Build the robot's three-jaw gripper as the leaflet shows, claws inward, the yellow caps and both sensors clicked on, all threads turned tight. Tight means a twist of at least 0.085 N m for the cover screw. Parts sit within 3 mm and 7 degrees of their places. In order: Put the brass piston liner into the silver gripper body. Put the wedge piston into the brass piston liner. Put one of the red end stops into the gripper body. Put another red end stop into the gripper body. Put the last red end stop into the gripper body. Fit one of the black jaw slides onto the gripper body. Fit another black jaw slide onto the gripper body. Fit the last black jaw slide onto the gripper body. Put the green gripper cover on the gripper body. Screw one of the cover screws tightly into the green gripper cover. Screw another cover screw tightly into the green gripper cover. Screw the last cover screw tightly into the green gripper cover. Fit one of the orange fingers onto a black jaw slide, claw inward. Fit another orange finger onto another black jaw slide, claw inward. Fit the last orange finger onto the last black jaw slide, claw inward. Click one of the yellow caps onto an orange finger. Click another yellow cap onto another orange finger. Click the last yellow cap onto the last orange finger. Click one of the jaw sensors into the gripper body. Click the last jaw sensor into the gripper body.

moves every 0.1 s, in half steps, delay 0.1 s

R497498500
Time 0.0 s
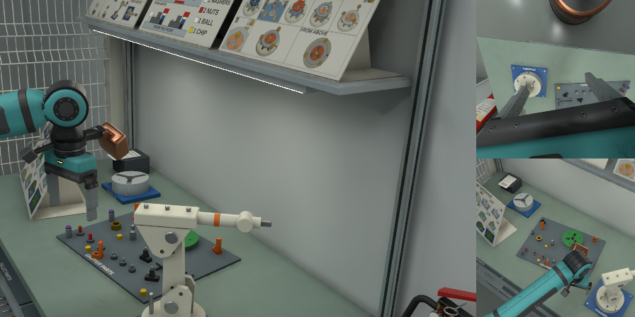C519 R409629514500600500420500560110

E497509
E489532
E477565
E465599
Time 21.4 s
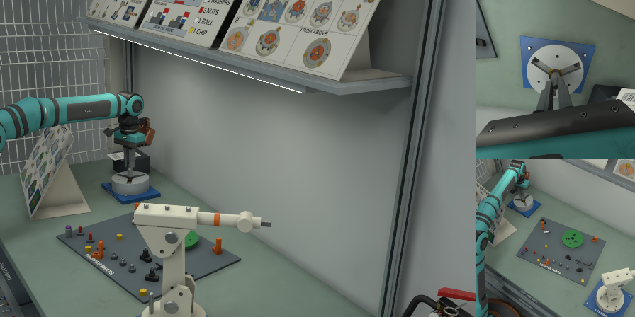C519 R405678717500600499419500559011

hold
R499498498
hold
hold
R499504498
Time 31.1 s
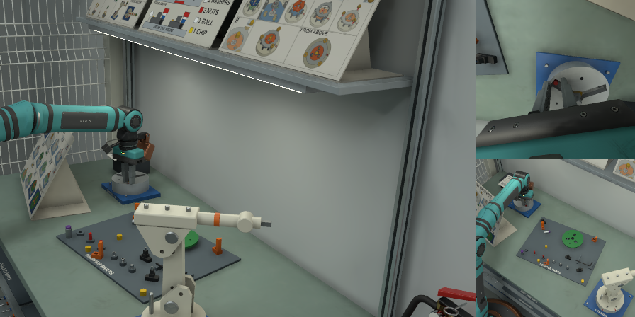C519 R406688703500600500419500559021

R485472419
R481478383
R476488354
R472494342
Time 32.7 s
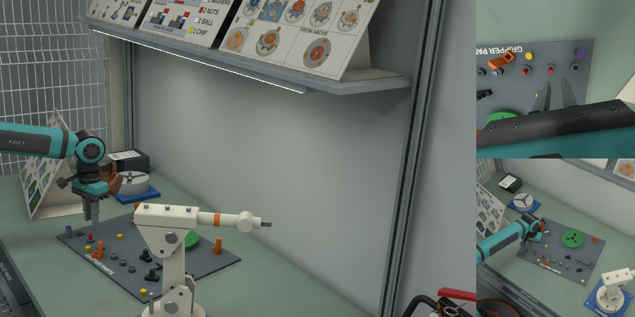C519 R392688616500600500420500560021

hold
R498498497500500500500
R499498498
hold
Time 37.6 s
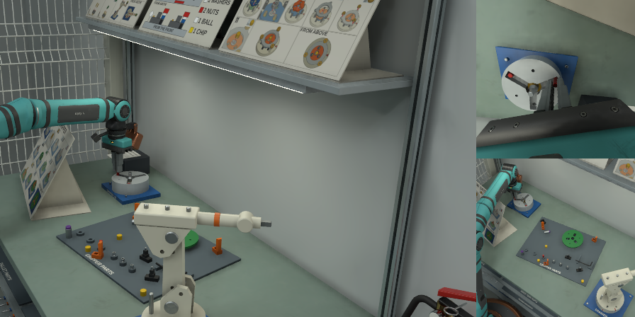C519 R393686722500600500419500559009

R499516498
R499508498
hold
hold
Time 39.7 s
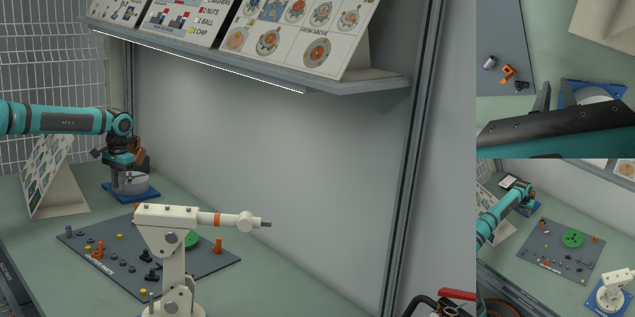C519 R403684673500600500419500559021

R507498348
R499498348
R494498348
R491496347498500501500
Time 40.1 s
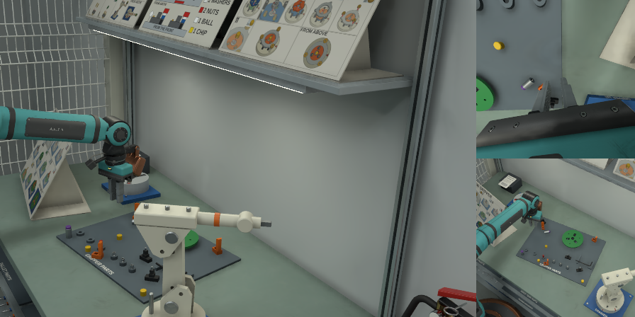C519 R404684648500600501420500560021

R491496347
R489498348
R490500353
R490504360499502498500
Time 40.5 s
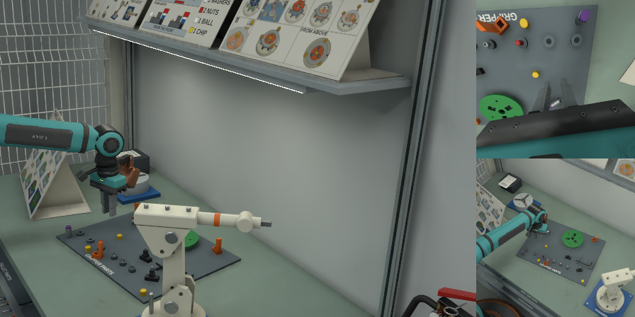C519 R403684623500600501420499560021

R494518388
R494530419
R495528454
R497516480
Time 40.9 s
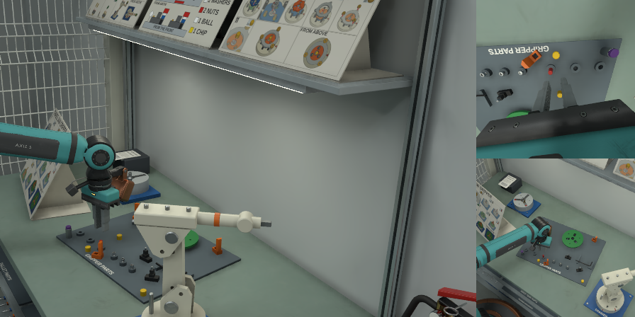C519 R402688605500600501420500560021

hold
hold
hold
hold
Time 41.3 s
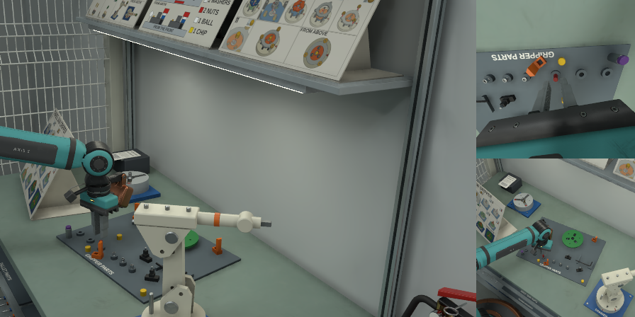C519 R402689604500600500420500560021

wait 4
R497514500
R497528500
R497532500
R498524501
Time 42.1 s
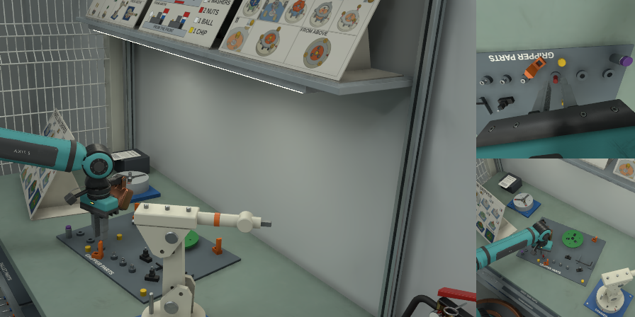C519 R402693604500600500420500560021

R497512500
hold
hold
hold
R497498500500500500479
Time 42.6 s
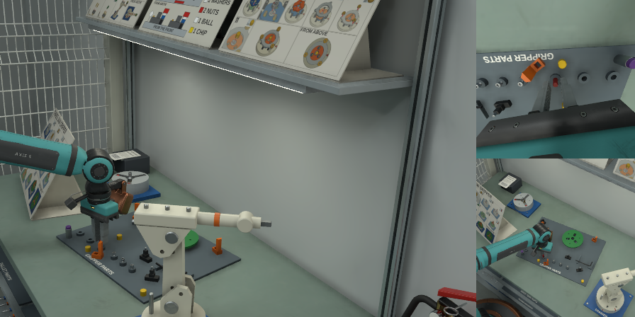C519 R402695604500600500420500560021

hold
hold
hold
R499494498
R498468501
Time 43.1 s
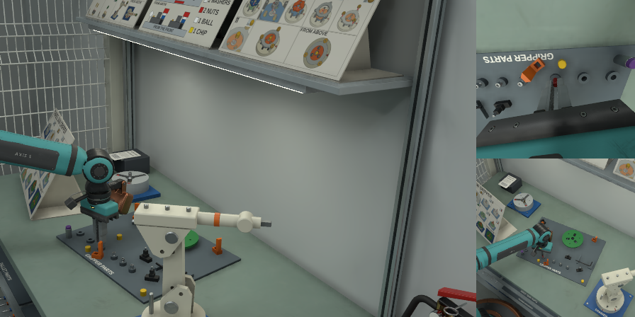C519 R402695604500600500420500560009

R499438506
R501418532
R506416564
R511440604
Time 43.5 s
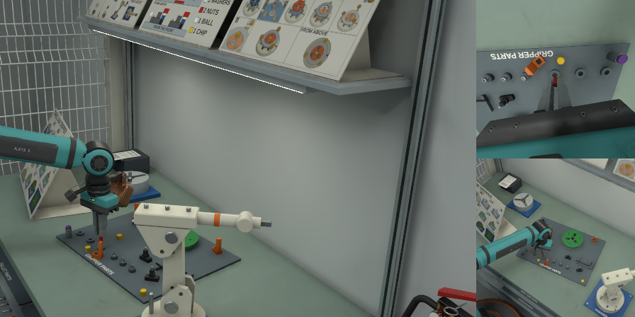C519 R402685606500600500420500560009

R514464635
R516484654
R515492659
R516496661
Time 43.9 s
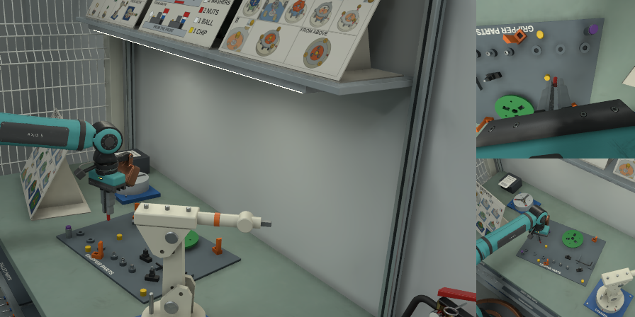C519 R405679628500600499420501560009

R516496661503498500500
R518496662
R517496662
R518496661
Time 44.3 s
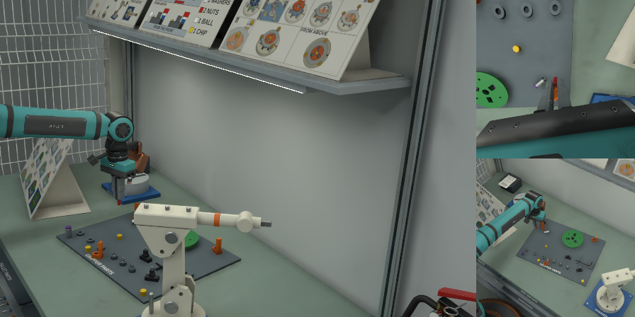C519 R408679655500600500420500560009

R518498661
R516498660
R518498661500498500500
R518496661
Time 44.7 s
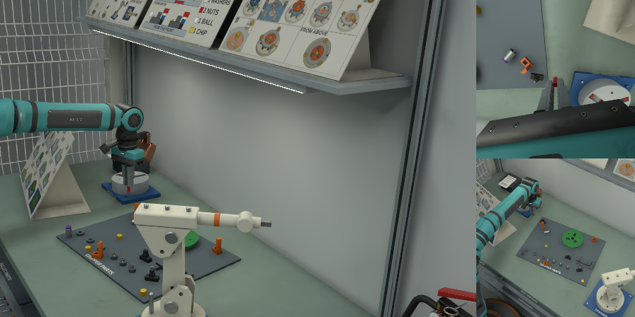C519 R412678681500600500420500560009

R517496661
R517496659
R516500651
R514508628
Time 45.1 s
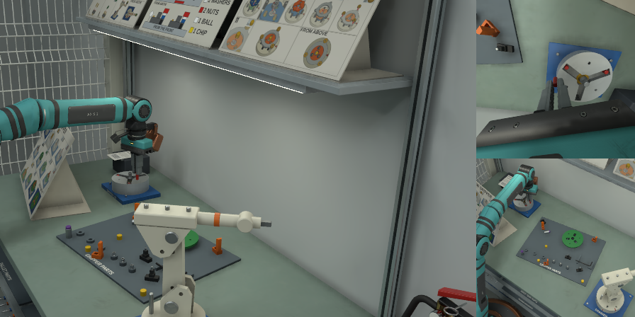C519 R415678708500600499419500559009

R511516601
R505516561
R501510529
hold
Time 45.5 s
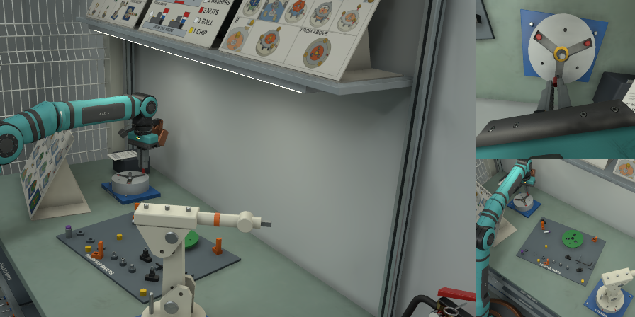C519 R417681724500600499419500559009

R500500500
hold
hold
R499498498
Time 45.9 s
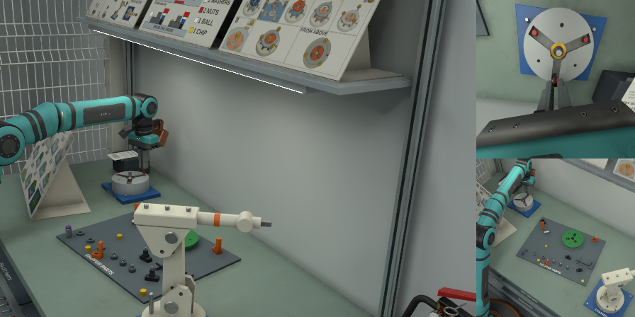C519 R417681725500600500419500559009

hold
R498498497
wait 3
R498506497
R498514497503500500500
R498520497
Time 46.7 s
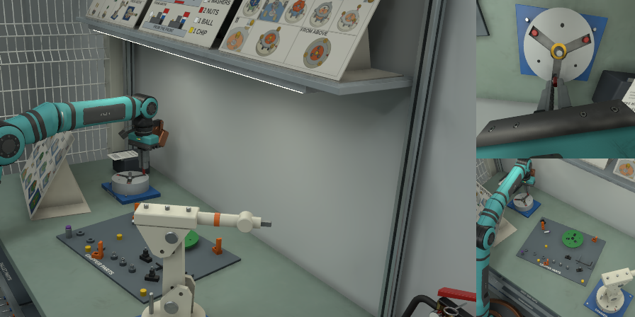C519 R417682724500600500419500559009

R499522498
R499524498
R499524498
R499516498
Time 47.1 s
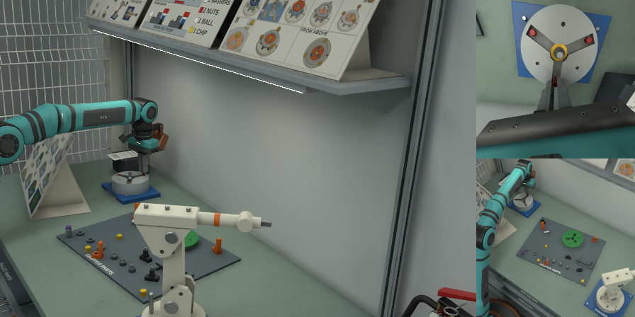C519 R417686724500600501419499559009

hold
hold
hold
R499498498500500500512
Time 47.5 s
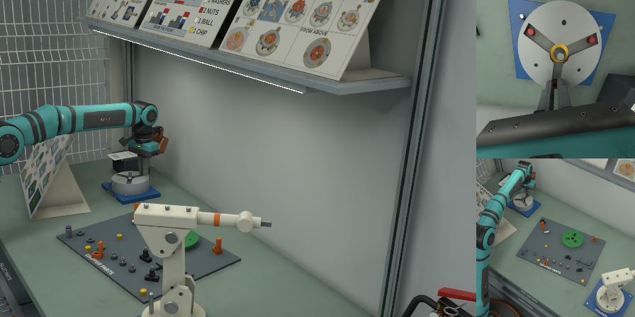C519 R417688724500600501419499559009

hold
hold
hold
R498496497
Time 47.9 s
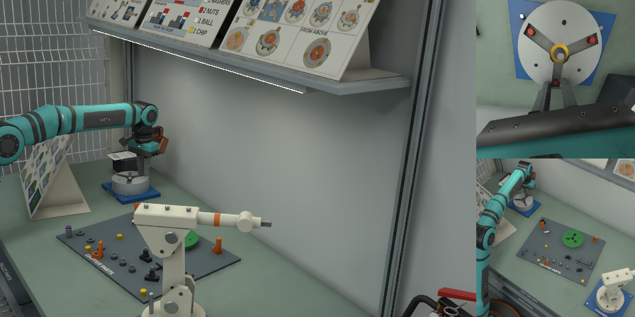C519 R417688724500600501419499559021

R499484486500496500500
R502474466500492500500
R508472430500478500500
R514480395500462500500
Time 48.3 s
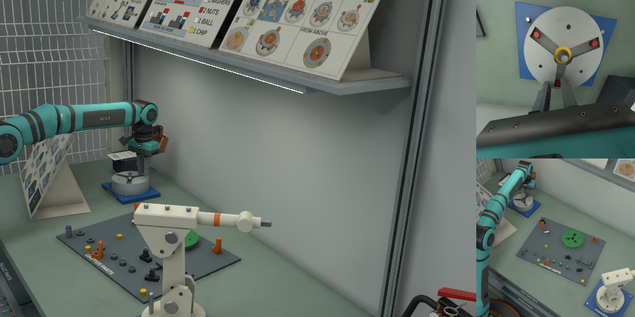C519 R417685720499600501417499555021

R517488366500442500500
R519494350499430498500
R520496345499422498500
R520496343499422498500
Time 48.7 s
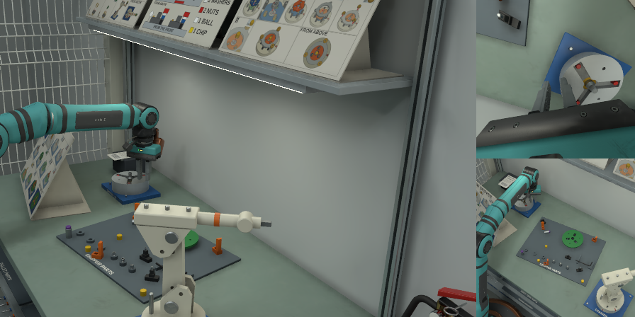C519 R421684697500600500402500522021

R519498348500426500500
R517504359498436500500
R512518388498454500500
R507528422498472498500
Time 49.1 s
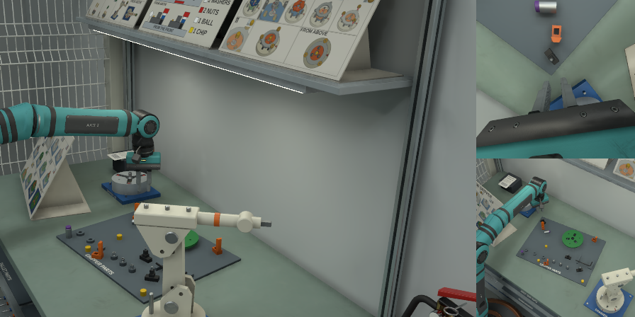C519 R424685673500600501401500484021

R503524458498486498500
hold
R499504496500498500500
R498498500
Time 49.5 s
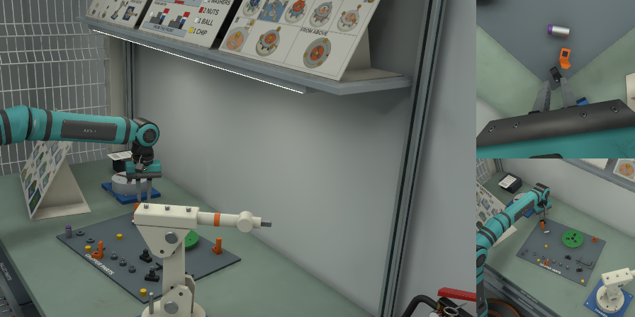C519 R425689668500600500403500478021

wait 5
R498496502
hold
hold
hold
R494490499500484500500
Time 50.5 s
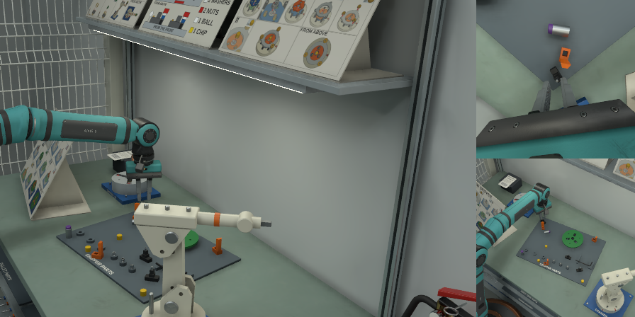C519 R425688668500600500403500478021

R494484499500468500500
R492490498500454500500
R494502500500448500500
R494508500500460500500
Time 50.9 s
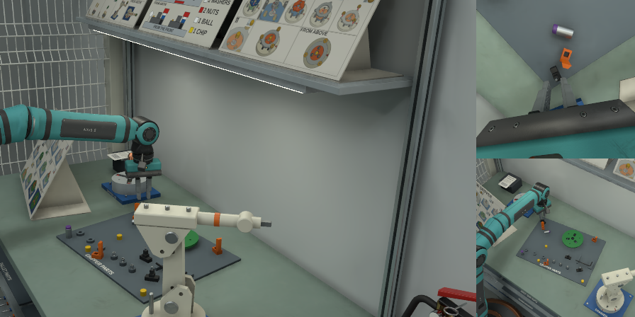C519 R424687668500600500408500461021

R496506500
hold
R498498499
hold
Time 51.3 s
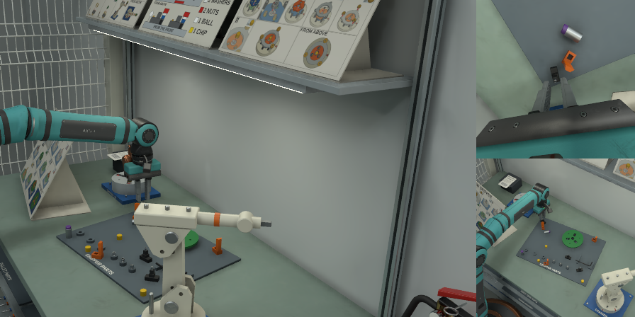C519 R424689668500600500414500448021

hold
R498516499
R499532497
R499538497
R498530499
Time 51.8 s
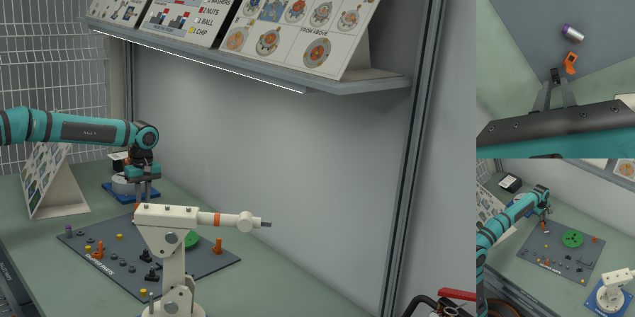C519 R424693668500600500414500449021

R498516499
hold
hold
hold
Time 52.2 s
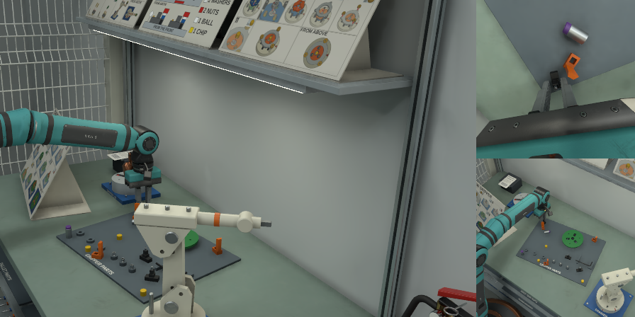C519 R424695668500600500414500449021

R497498501500500500479
hold
hold
hold
R498494499
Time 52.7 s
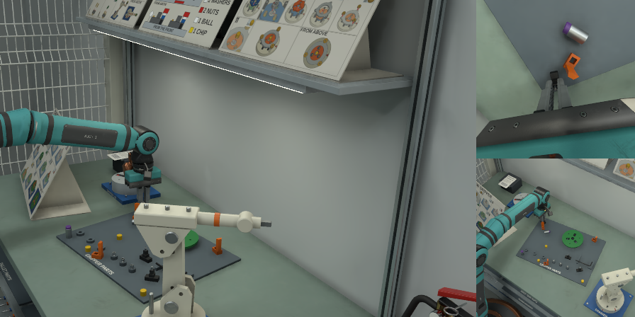C519 R424695668500600500414500449009

R498470499
R496442502
R488420521500504500500
R478416545498512499500
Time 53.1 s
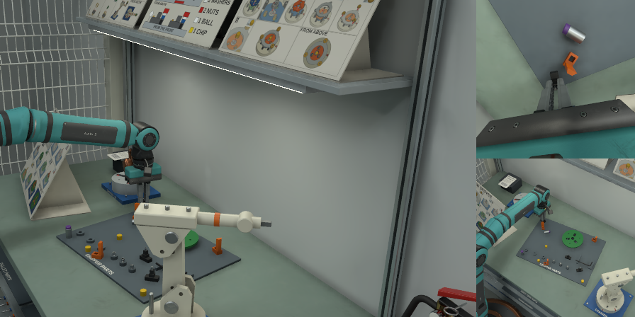C519 R424688668500600500414500449009

R465432579498524499500
R453454607500536500500
R443476626500544500500
R439486633500548500500
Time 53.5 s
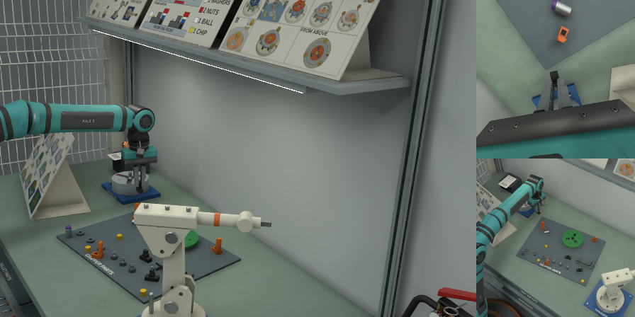C519 R417680684500600499406500465009

R441490629500548500500
R444494619502542499500
R456502597502530500500
R467510570502520500500
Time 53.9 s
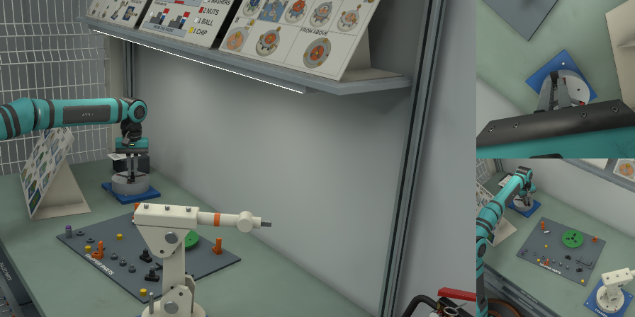C519 R408679704500600499401500489009

R481514540
R490510517
R496504504
hold
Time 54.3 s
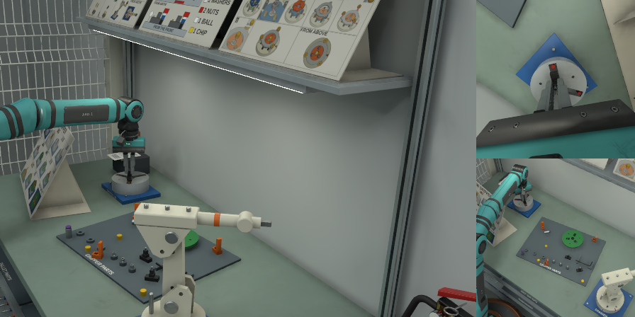C519 R406681709500600500400500493009

hold
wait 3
R500498496
hold
hold
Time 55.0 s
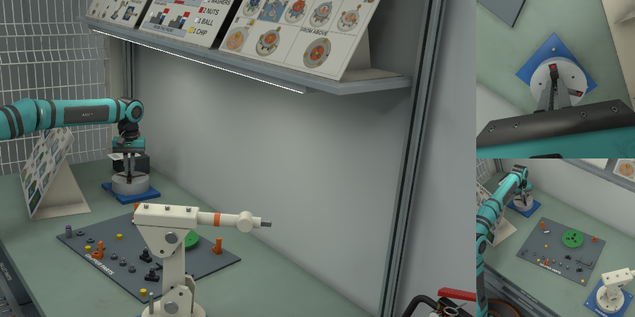C519 R406681709500600500400500493009

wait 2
R498500500502500498500
R496504500
R496506500
R498506498
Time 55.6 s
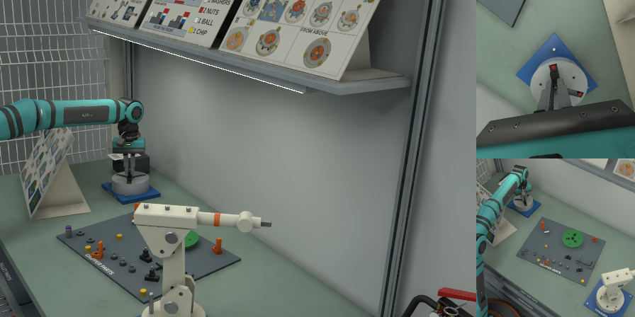C519 R406682709500600500400500493009

R498504498
hold
R498498500500500498500
hold
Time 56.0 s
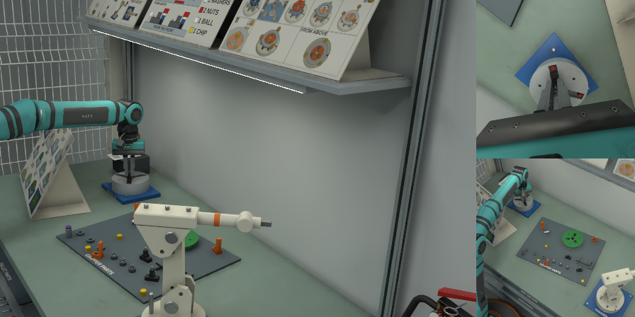C519 R406683709501600501400501493009

hold
hold
R498504498
R498508498
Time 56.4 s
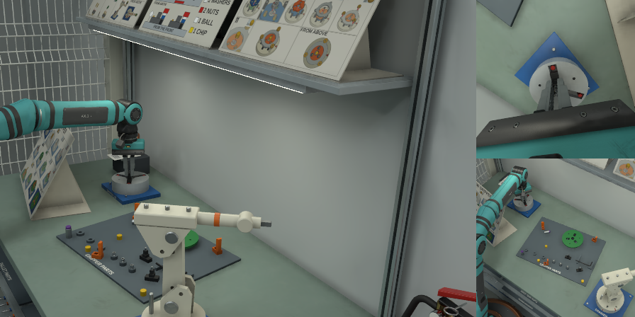C519 R406683709501600501400501493009

R500512498
R502510498
hold
hold
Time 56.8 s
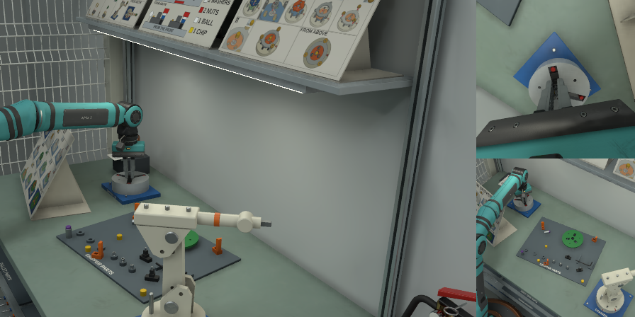C519 R406686709501600501400501493009

R500498500
hold
hold
R500498500500500500512
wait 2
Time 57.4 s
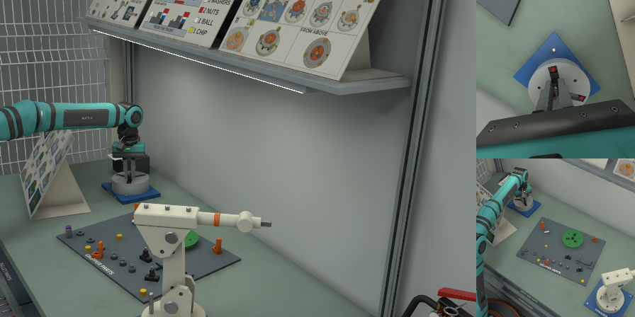C519 R406686709501600500400501493021

R498498498
R499484492
R497462482
R497450454500496498500
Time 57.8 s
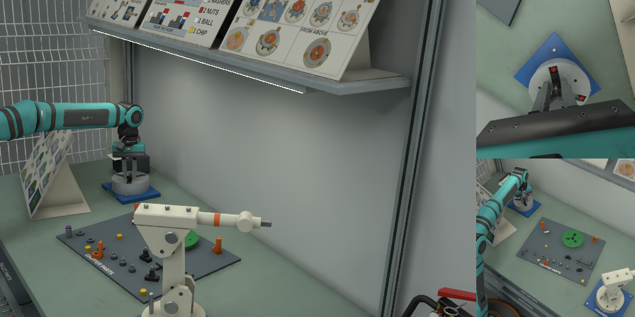C519 R406684709501600500400501493021

R494454413500490498500
R495470373500484500500
R499484349500478500500
R508494338500474500500
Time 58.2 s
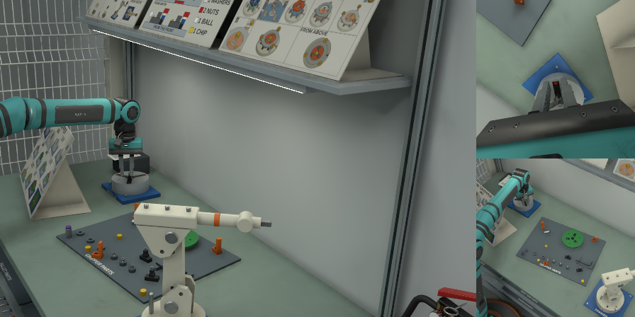C519 R406678691501600501401501486021

R518498337500470500500
R526498336498468500500
R534498337498466500500
R537498338498466499500
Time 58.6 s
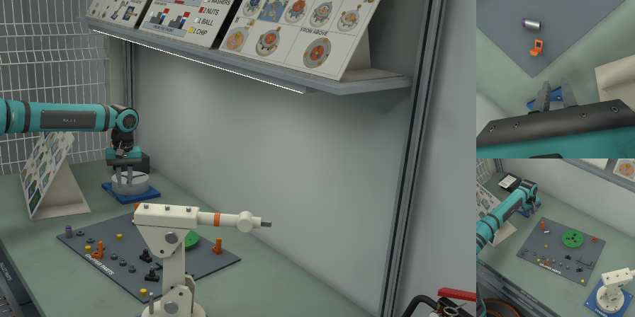C519 R410678664501600501405501468021

R540498338497464501500
R540498337497464501500
R538498337497464501500
R541498339498464499500
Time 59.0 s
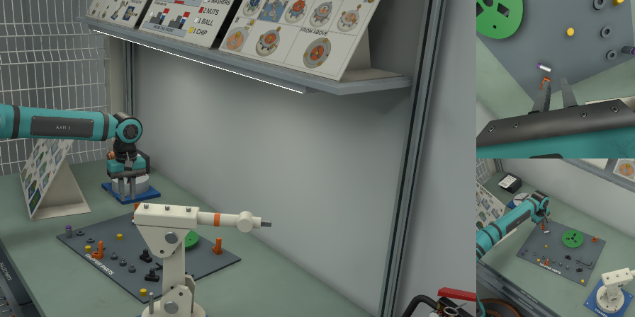C519 R417678638500600501414501449021

R541498339498466499500
R549496341498468499500
R558498344497470500500
R566502351497472500500
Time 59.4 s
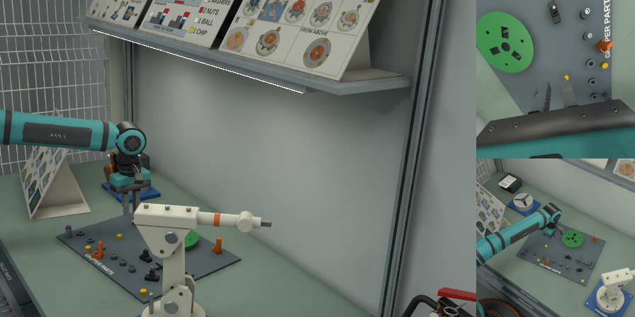C519 R424678612500600501425501434021

R572512361497476500500
R564532387497482500500
R545558423497488500500
R524562458
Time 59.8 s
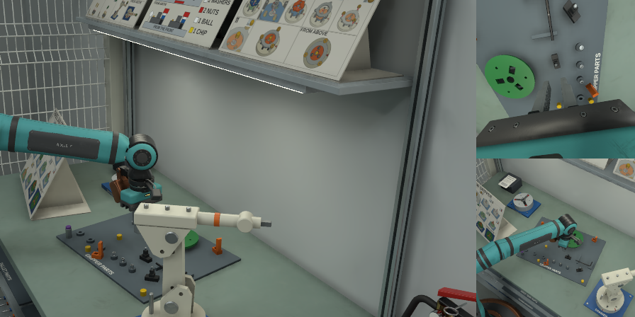C519 R435683592499600501433500426021

R508544482499496499500
hold
R499502498
R498498501499500498500
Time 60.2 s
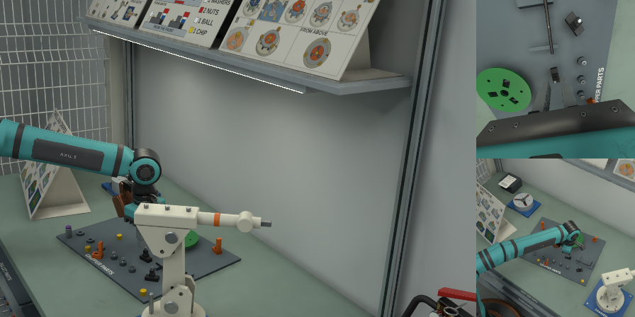C519 R436689589500600500435500424021

hold
hold
R499516498
R499532498
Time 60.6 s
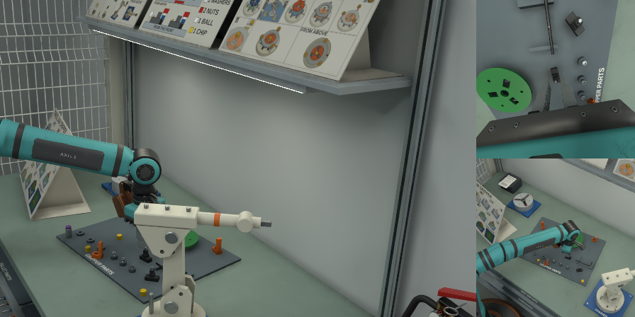C519 R436689590500600500434500424021

R499538498
R497530500
R497516500
hold
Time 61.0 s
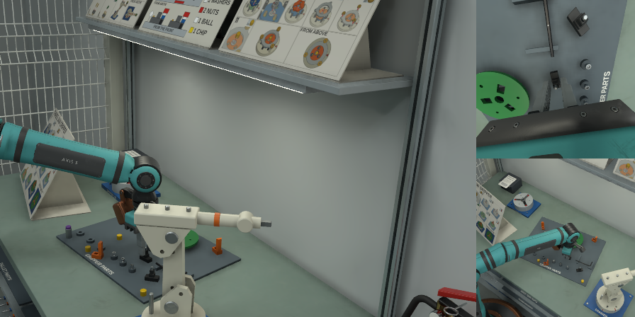C519 R437695590500600500434500424021

hold
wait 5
R496496501
hold
hold
